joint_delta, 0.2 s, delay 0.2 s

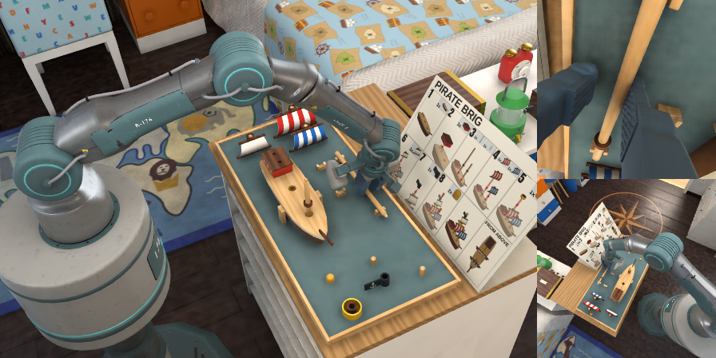R joints -3 67 71 26 49 -121, 679 119 36, -9 33 -94, -96 -27 0, 27. Torso joints 279. Base. Camera 425 -875 1152, 2 70 -72, 99 -13 -10

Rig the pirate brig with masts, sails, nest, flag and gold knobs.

R500501498499501501473 B500500500
